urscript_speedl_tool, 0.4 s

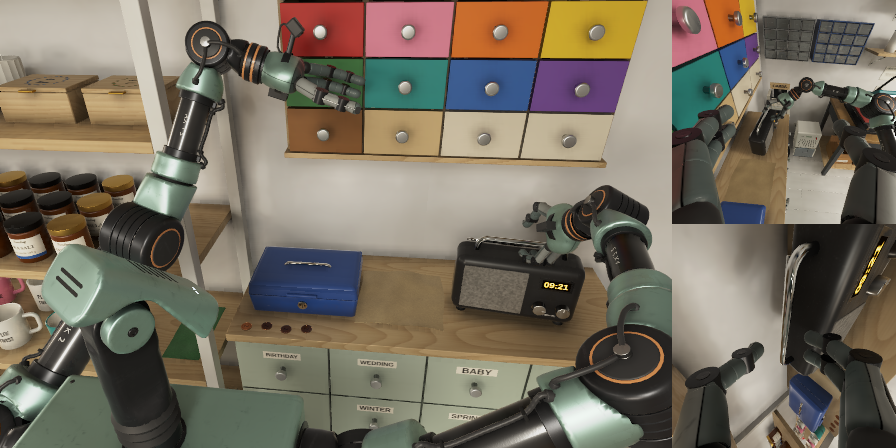R 384 500 790, -14 65 75, -4 75 -66, 44, tips 0 -31 145, 12 30 147, -12 30 146. L 24 197 749, 95 31 -7, -7 0 -100, 110, tips 0 64 146, 12 -63 147, -12 -63 146. Camera 1715, -1 50 86, 100 2 0

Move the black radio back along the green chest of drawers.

speedl(in_tool([-0.081, -0.035, -0.099, 0.00, 0.00, 0.00]), a=5) # right
rq_move(154) # right
set_thumb([0.000, 0.000, 0.000]) # right
set_index([0.000, 0.000, 0.000]) # right
set_middle([0.000, 0.000, 0.000]) # right
speedl(in_tool([0.000, 0.001, 0.000, 0.00, 0.00, 0.00]), a=5) # left
rq_move(32) # left
set_thumb([0.000, 0.000, 0.000]) # left
set_index([0.000, 0.000, 0.000]) # left
set_middle([0.000, 0.000, 0.000]) # left
